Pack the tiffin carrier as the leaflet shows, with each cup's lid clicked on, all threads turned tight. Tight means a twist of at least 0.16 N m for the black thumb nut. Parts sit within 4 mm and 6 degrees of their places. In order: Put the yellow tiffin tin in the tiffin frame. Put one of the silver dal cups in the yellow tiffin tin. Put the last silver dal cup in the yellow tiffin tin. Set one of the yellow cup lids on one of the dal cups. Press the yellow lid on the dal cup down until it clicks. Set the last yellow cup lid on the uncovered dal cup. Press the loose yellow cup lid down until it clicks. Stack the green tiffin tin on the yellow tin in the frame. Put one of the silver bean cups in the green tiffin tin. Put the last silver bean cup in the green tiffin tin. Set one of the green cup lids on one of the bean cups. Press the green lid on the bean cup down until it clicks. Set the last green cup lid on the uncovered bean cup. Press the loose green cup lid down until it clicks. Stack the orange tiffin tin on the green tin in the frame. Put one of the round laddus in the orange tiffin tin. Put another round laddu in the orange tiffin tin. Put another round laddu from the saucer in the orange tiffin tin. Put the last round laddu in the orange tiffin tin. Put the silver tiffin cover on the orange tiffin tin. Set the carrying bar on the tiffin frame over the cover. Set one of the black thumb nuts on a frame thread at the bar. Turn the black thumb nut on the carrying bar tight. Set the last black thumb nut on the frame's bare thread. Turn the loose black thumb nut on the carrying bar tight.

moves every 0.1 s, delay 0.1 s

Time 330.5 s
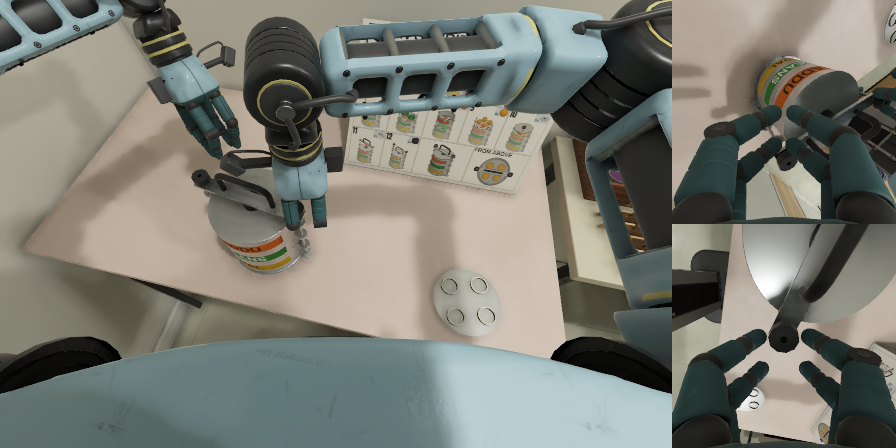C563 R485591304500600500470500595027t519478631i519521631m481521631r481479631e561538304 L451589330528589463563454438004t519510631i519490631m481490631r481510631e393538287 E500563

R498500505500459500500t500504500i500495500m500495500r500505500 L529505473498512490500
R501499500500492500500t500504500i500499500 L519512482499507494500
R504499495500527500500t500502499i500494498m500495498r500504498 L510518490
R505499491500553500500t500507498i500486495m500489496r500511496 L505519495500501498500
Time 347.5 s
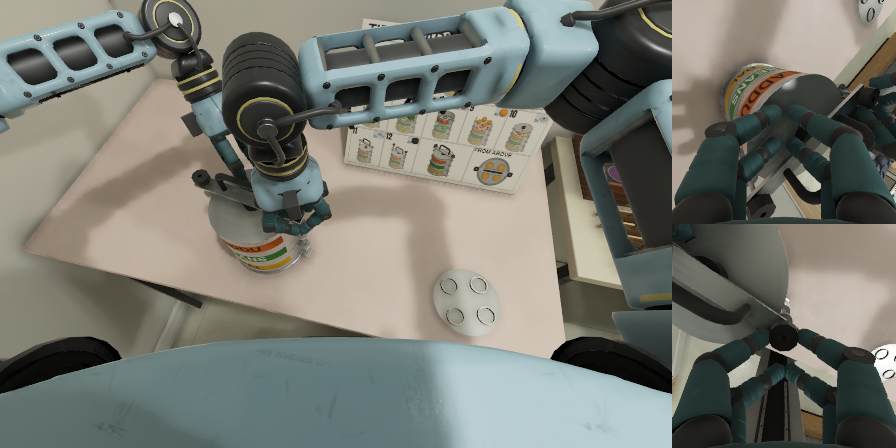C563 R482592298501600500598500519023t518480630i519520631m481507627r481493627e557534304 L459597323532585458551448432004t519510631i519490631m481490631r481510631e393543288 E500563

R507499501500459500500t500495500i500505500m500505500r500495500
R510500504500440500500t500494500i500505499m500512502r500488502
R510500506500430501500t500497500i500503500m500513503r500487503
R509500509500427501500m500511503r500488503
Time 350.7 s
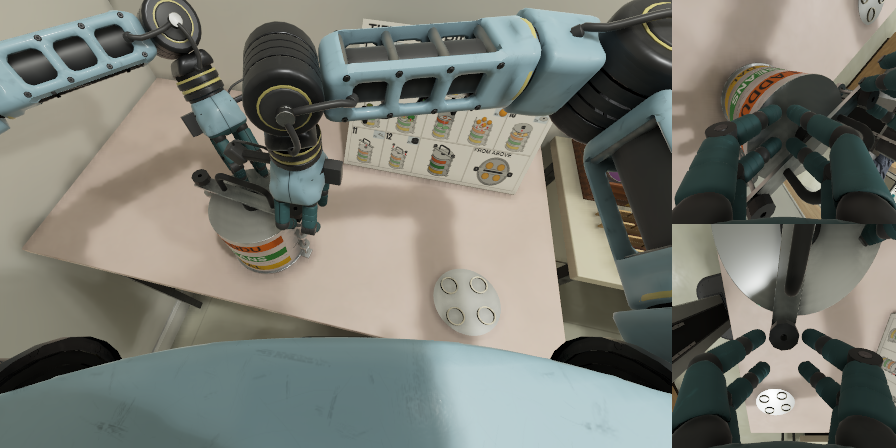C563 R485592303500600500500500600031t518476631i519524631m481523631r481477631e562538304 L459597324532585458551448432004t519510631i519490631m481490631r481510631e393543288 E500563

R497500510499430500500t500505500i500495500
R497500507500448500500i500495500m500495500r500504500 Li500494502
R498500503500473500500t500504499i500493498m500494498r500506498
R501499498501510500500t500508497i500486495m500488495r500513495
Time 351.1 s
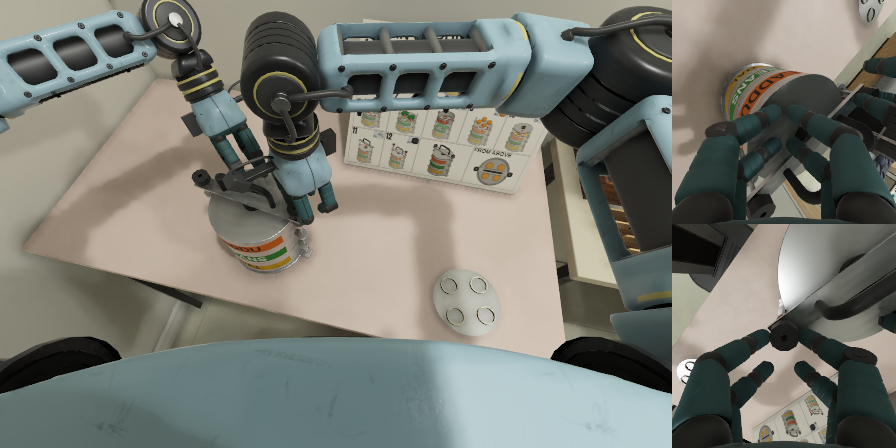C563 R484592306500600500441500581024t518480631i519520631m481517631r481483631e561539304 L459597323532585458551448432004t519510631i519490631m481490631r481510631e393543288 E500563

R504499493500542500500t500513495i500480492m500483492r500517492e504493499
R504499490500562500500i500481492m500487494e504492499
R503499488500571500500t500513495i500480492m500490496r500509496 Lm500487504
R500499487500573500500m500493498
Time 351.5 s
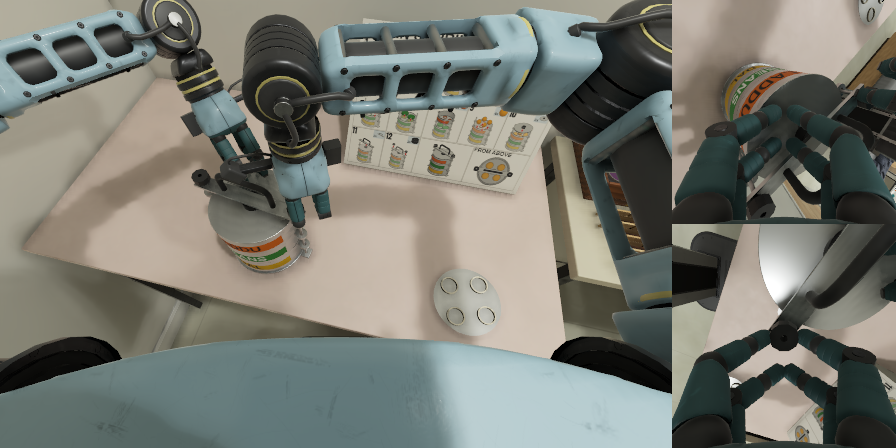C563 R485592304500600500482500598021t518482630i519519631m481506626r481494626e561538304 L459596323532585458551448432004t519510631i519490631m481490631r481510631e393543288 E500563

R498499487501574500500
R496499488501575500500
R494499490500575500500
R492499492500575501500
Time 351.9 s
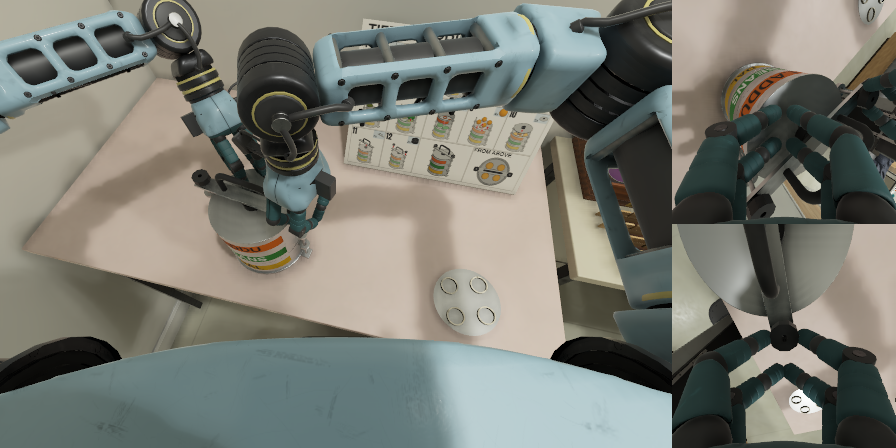C563 R484592300501600500569499573021t518482630i519519631m481506627r481494627e560536304 L459597323532585458551448432004t519510631i519490631m481490631r481510631e393543288 E500563

R491499494500571501500
R493499496500552500500
hold
hold
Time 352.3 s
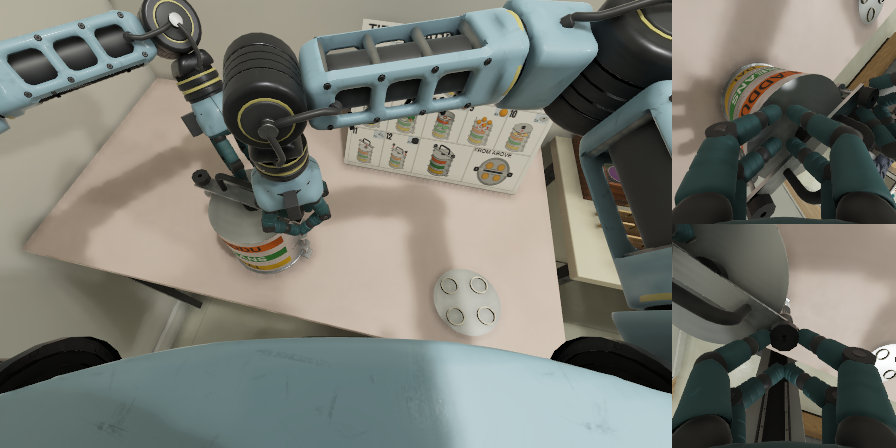C563 R481592298500600500598500517021t518482630i519519631m481506627r481494627e557534304 L459597323532585458551448432004t519510631i519490631m481490631r481510631e393543288 E500563

hold
hold
hold
Rt500506498i500489496m500497498r500504498
R502499499501495500500t500499500i500499500m500499500r500499500
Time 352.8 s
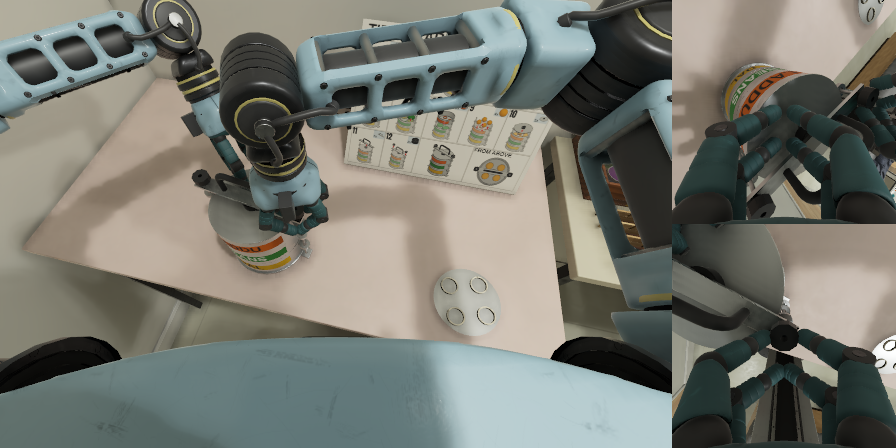C563 R481592298500600499599500515021t518482630i519519631m481506627r481494627e557534304 L459597323532585458551448432004t519510631i519490631m481490631r481510631e393543288 E500563

R505499500501476500500t500498500i500502500m500502500r500498500
R508499502500455500500t500496500i500504500m500504500r500496500
R510499504500439500500t500495500i500506500m500512502r500490502
R510500506500431500500t500494500m500514503r500488503
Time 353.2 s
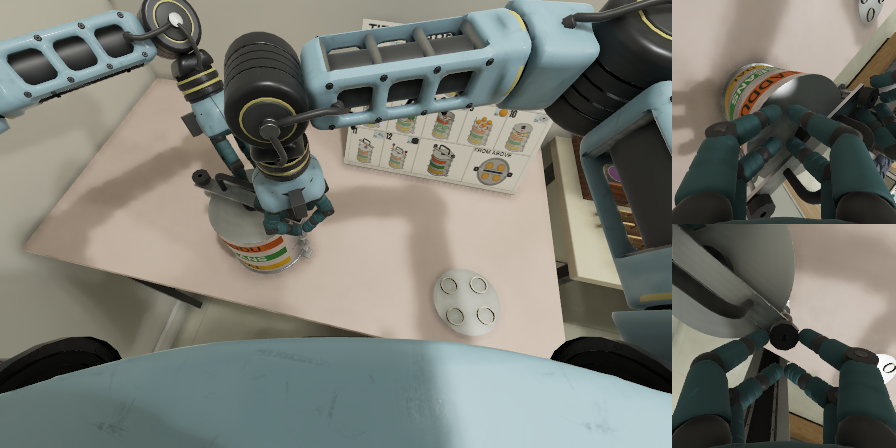C563 R483592299501600500586499551030t518477630i519523631m481510628r481489627e559535304 L459597324532585458551448432004t519510631i519490631m481490631r481510631e393543288 E500563

R508500508500428500500t500498500i500502500m500512503r500488503
R507500510499426500500m500508502r500492502
R504500511499426500500i500499500m500505501r500495501
R502500512500426500500t500505501i500495500m500497501r500502501
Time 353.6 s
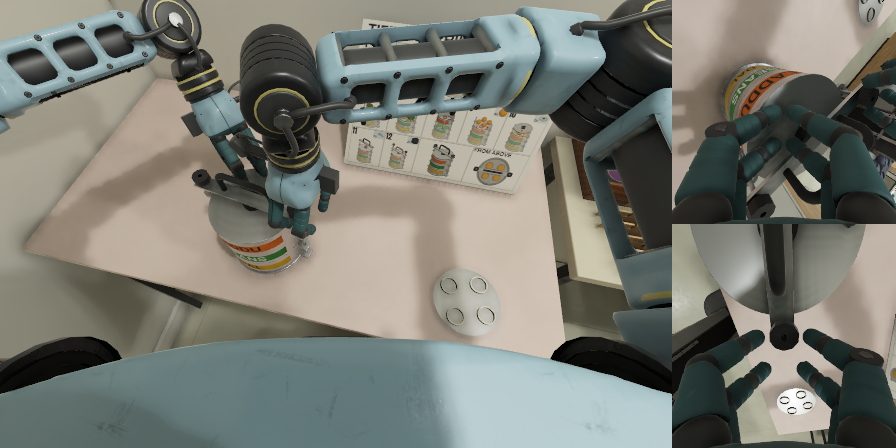C563 R485592302500600500521500598034t518475631i519525631m481522631r481478630e561538304 L459597324532585458551448432004t519510631i519490631m481490631r481510631e393543288 E500563

R499500511500426500500t500509501
R497500510500430500500t500504500i500495500
R497500507500448500500i500495500m500496500r500504500
R499500503500473500500t500502499i500499500m500499500r500501500
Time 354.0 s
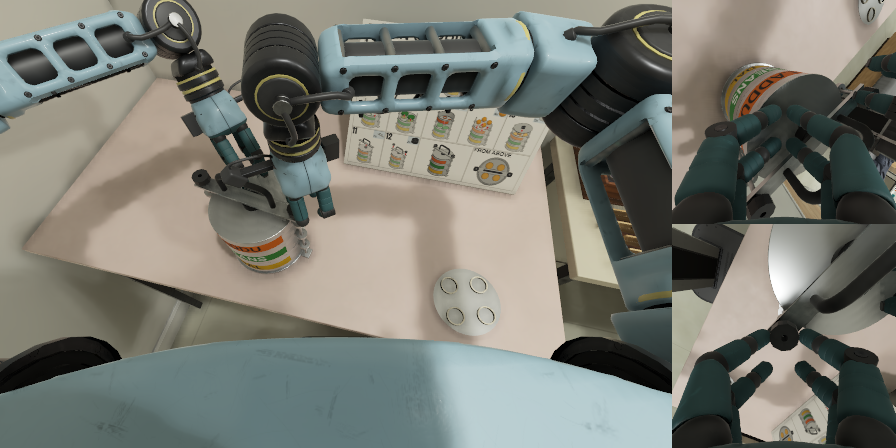C563 R485592306500600500447500585025t518480631i519521631m481518631r481481631e561539304 L459597324532585458551448432004t519510631i519490631m481490631r481510631e393543288 E500563

R502500498500510500500t500508498i500492497m500492497r500507498
R504500493500541500500t500513496i500485494m500486494r500513495e504494499
R504500490500562500500t500514495i500480492m500482492r500518493
R503499488500571500500m500487494r500513494
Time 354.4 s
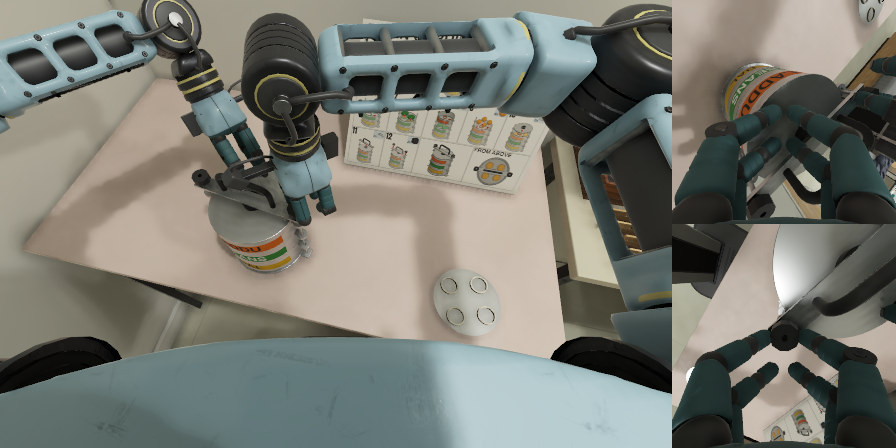C563 R485591304500600500472500596021t518482631i519520631m481506627r481492627e561538304 L459596324532585458551448432004t519510631i519490631m481490631r481510631e393543288 E500563

R500499488500574500500t501514495i500480492m500493497
R498499488501575500500
R495499489501575500500r500506497
R493499490500575500500
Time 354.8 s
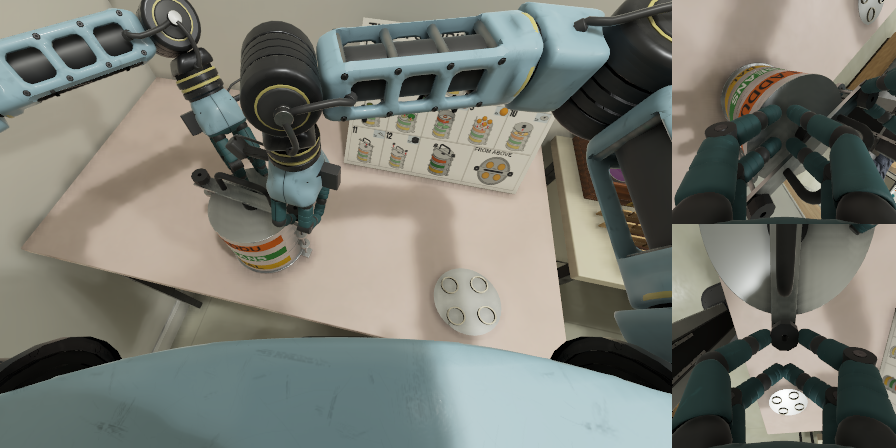C563 R485591300500600500552500585021t519482631i519520631m481505626r481493627e561535304 L459596324532585458551448432004t519510631i519490631m481490631r481510631e393542288 E500563

R492499492500575500500
R491499494500571500500t500510497i500485495m500495498r500505498 Li500495501
R494499497501550500500t500503499i500495498m500498499r500502499
R498499499501524500500t500499500i500501500m500501500r500499500
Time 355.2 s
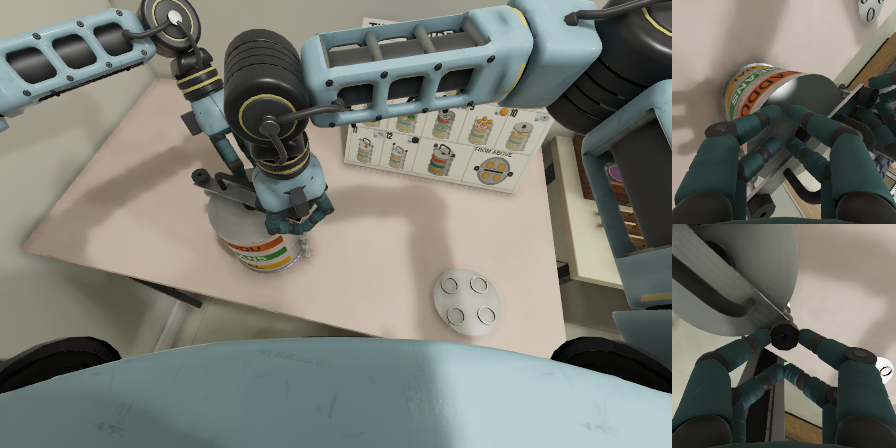C563 R482591298501600500597499525022t519482631i519520631m481506627r481493627e558534304 L459596324532585458551448432004t519510631i519490631m481490631r481510631e393542288 E500563

R503499500500488501500t500497500i500503500m500503500r500497500
R508499501500459500500t500496500i500505500m500505500r500495500
R510500504500439500500t500495500i500506500m500512503r500489502
R510500506500430500500i500503500m500514503r500488503
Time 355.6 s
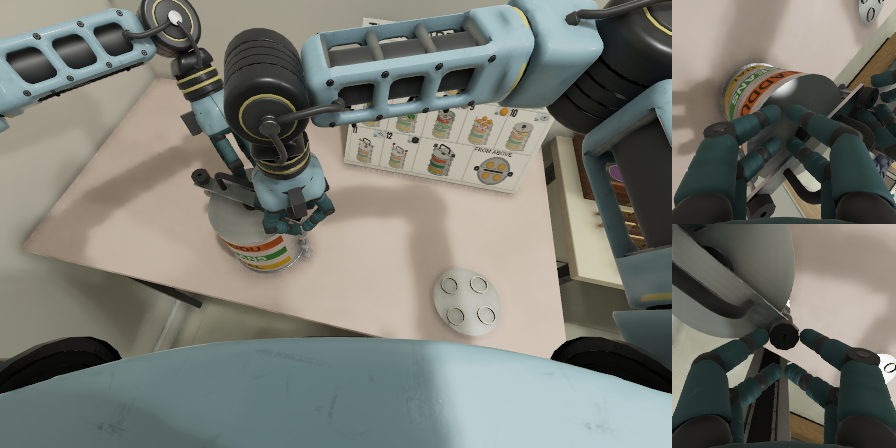C563 R483591299500600500586500551031t519477631i519524631m481511627r481488627e559535304 L459596324532585458551448432004t519510631i519489631m481490631r481510631e393542288 E500563

R508500508500427500500t500498500i500501500m500512503r500489503
R507500510499427500500i500499500m500508502r500493502 Li500496502
R504500511500426500500r500496501
R502500512500426500500t500505500i500495500m500498501r500503501
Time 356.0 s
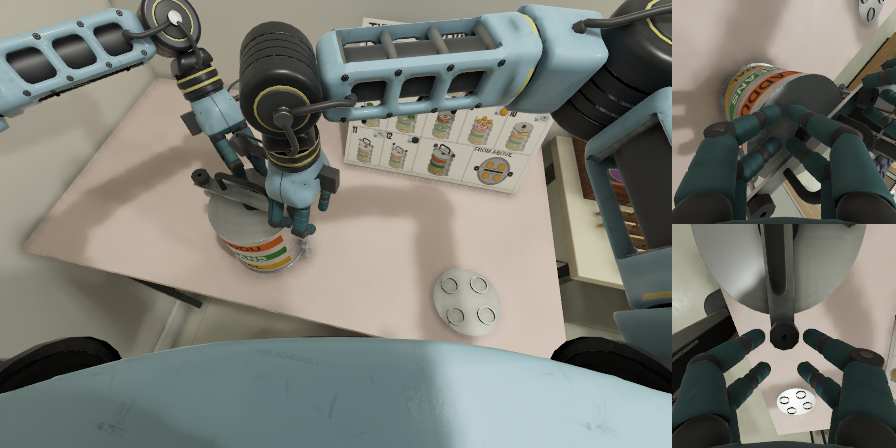C563 R485591302500600500521500598034t519475631i519525631m481523630r481477630e561537304 L459596324532585458551448432004t519510631i519490631m481490631r481510631e393542288 E500563

R499500511500426500500
R497500510500430500500t500505500i500495500m500496500
R497500507500448500500t500505500i500495500m500496500r500504500
R498500503500473500500i500495500m500496500
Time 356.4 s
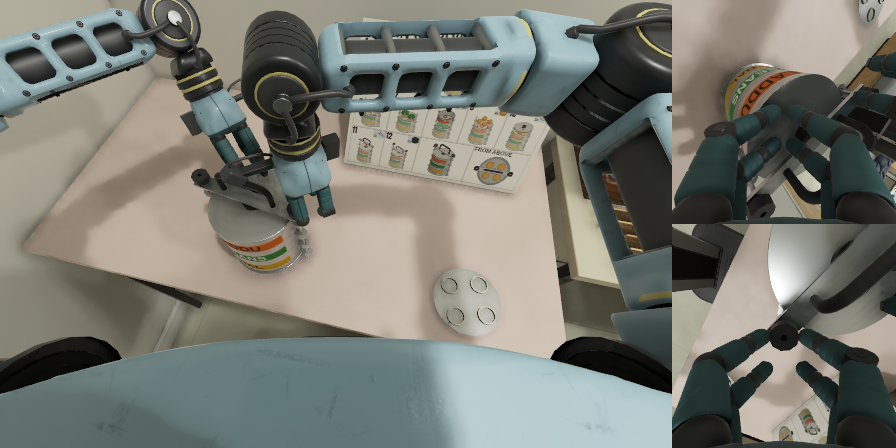C563 R485591305500600500447500585024t519480631i519521631m481519631r481481631e561539304 L459596323532585458551448432004t519510631i519490631m481490631r481510631e393542288 E500563

R502500498500510500500t500503499i500495499m500496499r500504499e500497500
R504500493500542500500t500508497i500488495m500490496r500511496
R504500490500562500500t500512495i500481492m500484493r500517493 Li500496502
R503500488500571500500t500512495i500480492r500515493 Lm500487503
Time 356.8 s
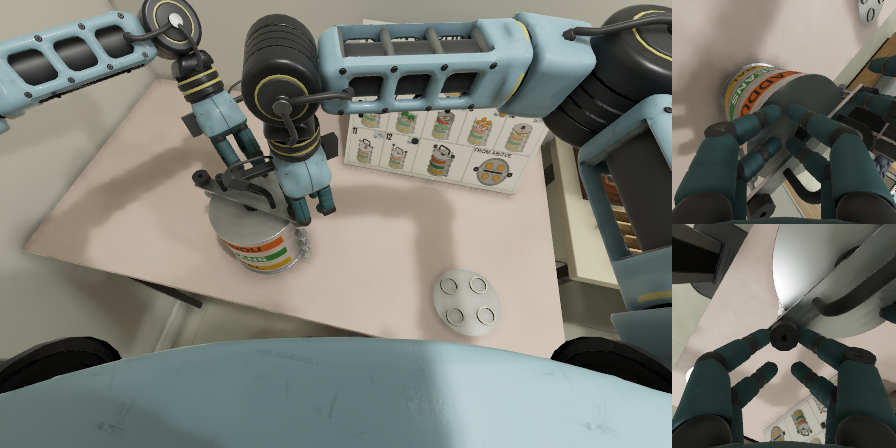C563 R485592304500600500472500596022t519482631i519519631m481510628r481491628e561539304 L459597323532585458551448432004t519510631i519490631m481490631r481510631e393543288 E500563

R501499487500573500500t500513495i500479492m500489496r500511495
R498499488500575500500m500493497r500507497 Li500496502
R496499488500575500500e494491499
R494499489500575500500
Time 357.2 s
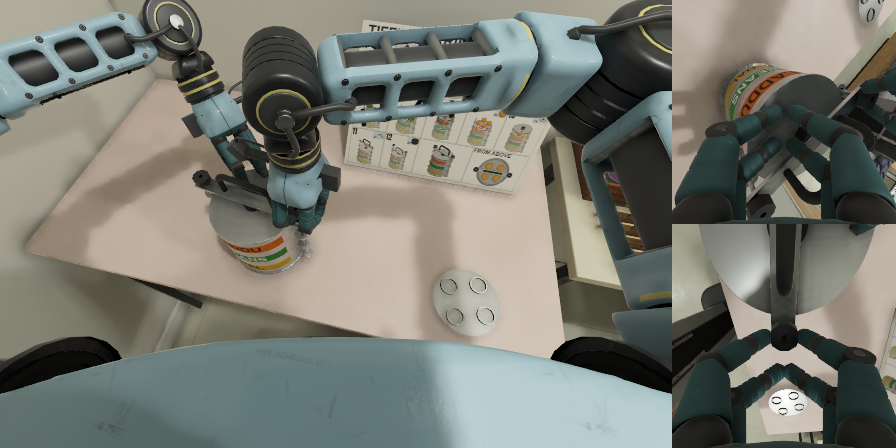C563 R485592300500600500552500585021t519482630i519519631m481506627r481494627e561537304 L459597323532585459551448432003t519510631i519490631m481490631r481510631e393543288 E500563

R492499492500575500500 Lm500487504
R491499494500571500500t500510497i500484495m500495498r500505498
R493499496500550500500t500503499i500495498m500498499r500502499
R497499498501523500500t500499500i500501500m500501500r500499500
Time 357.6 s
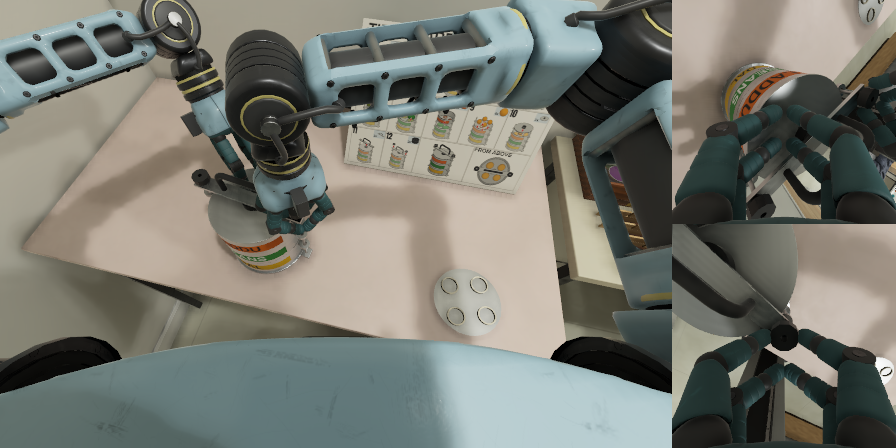C563 R482591298500600500595500531021t519482631i519519631m481506627r481494627e558534304 L459596323532585458551448432003t519510631i519491631m481490631r481510631e393543288 E500563

R503499500500488500500t500497500i500503500m500503500r500497500
R508499501500459500500t500495500i500505500m500505500r500495500 Li500495502
R510500504500439500500t500494500i500506500m500512502r500488502
R510500506500430500500t500497500i500502500m500513503r500487503
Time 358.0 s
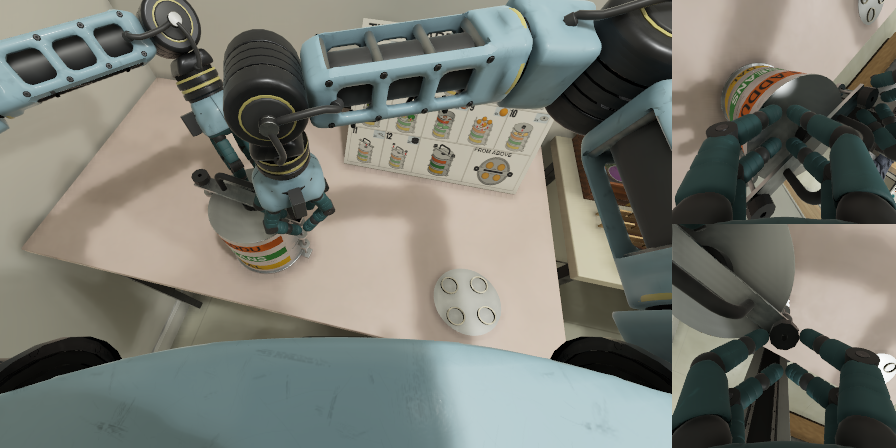C563 R483591299501600500586500551032t519476631i519524631m481512627r481489628e559535304 L459596323532585459551448432003t519510631i519490631m481490631r481510631e393543288 E500563

R509500508500427500500m500511503r500488503
R507500510499427500500m500507502 Li500495501
R505500511499427500500r500495501
R502500512500426500500t500504500i500495500m500497501r500503501 Li500494501
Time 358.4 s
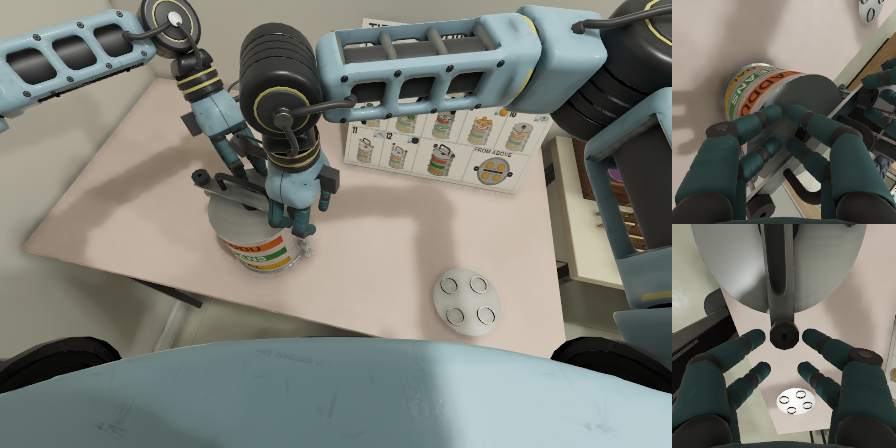C563 R485591302501600500521500598033t519475631i519525631m481523630r481477630e561537304 L459596323532585458551448432004t519510631i519490631m481490631r481510631e393543288 E500563

R499500511500426500500m500497501 Lm500487504
R497500510500430500500t500504501i500495500m500496501
R497500507500448500500t500504500i500495500m500495500r500505500 Li500495502
R498500503500473500500t500505500i500499500
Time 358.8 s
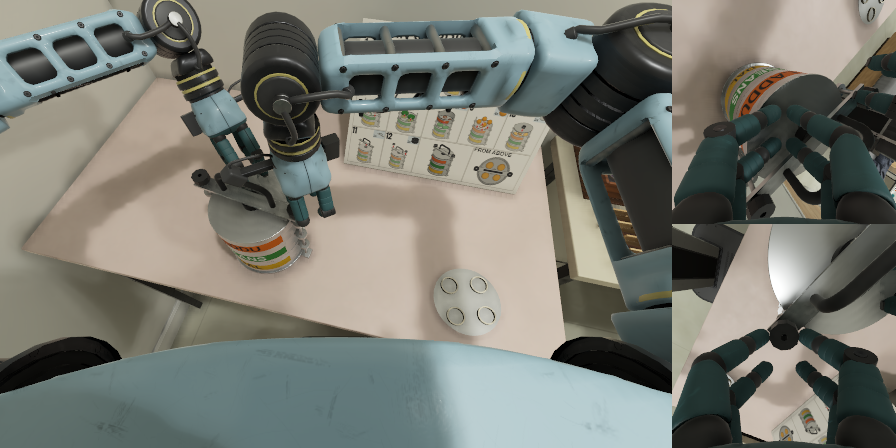C563 R485591305501600500447500585025t519480631i519521632m481519631r481481631e561539304 L459596323532585458551448432004t519510631i519490631m481490631r481510631e393543288 E500563

R501500498500510500500t500503498i500494498m500495498r500504498
R504500493500541500500t500507497i500487495m500490496r500510496
R504500490500562500500t500511496i500479492m500484493r500516493e504492499
R503499488500571500500t500512496i500480492m500485494r500515494e504491499
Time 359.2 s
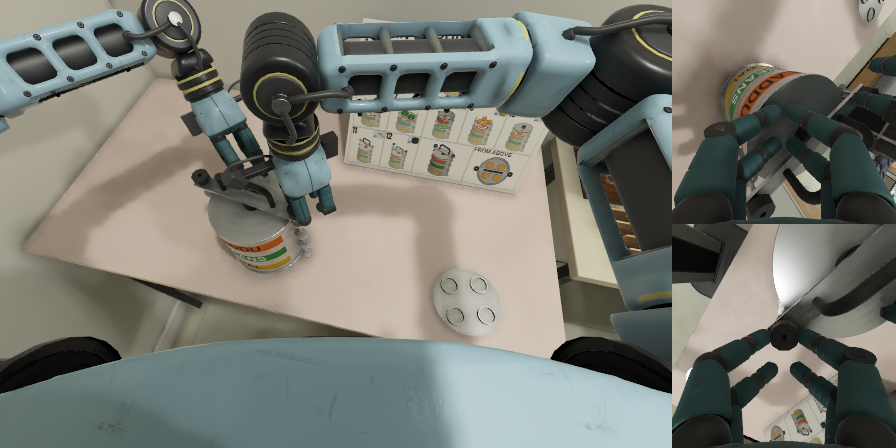C563 R485592304501600500472500596022t519481630i519519631m481509628r481491628e561538304 L459596323532585458551448432004t519510631i519490631m481490631r481510631e393543288 E500563

R500499487501574500500t500513496i500479492e500491499
R498499487501575500500 Le501499501
R495499488501575500500 Li500496502
R493499490500575500500
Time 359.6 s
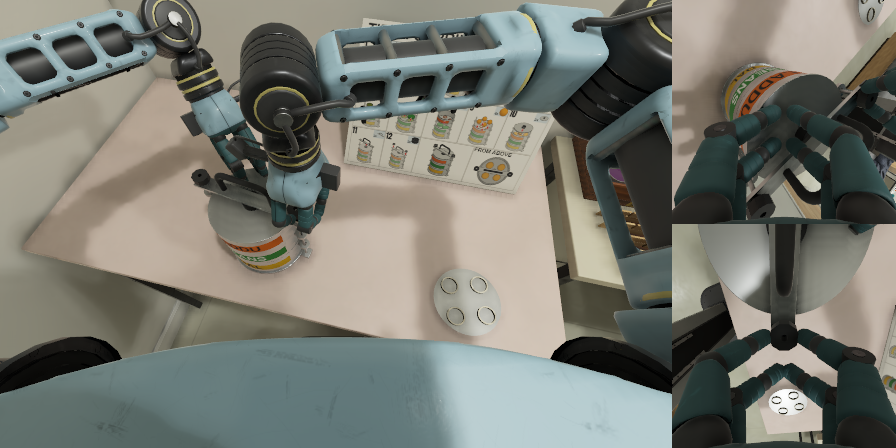C563 R485592300501600500552499585021t519482631i519519631m481506627r481494627e560536304 L459597323532585458551448432004t519510631i519490631m481490631r481510631e393543288 E500563

R492499492500574501500
R491499494500571501500
R493499496500551500500
R496499498500529500500
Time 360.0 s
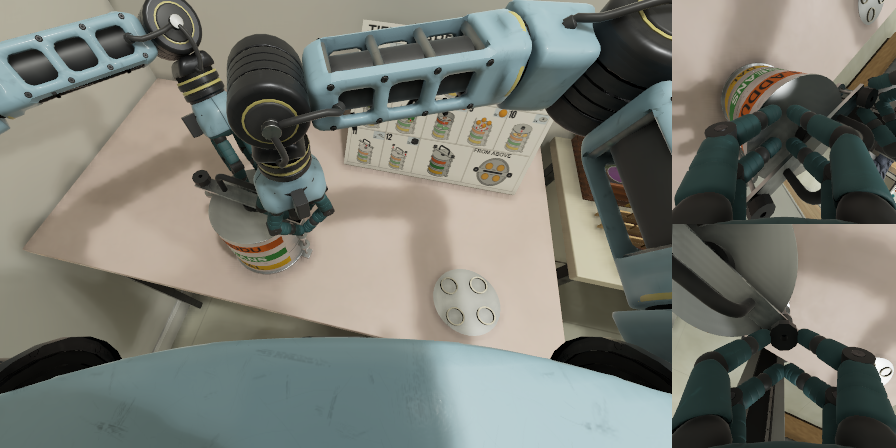C563 R482592298500600500597500524021t519482631i519519631m481506627r481494627e558534304 L459597323532585458551448432004t519510631i519490631m481490631r481510631e393543288 E500563

hold
hold
R501499499
hold
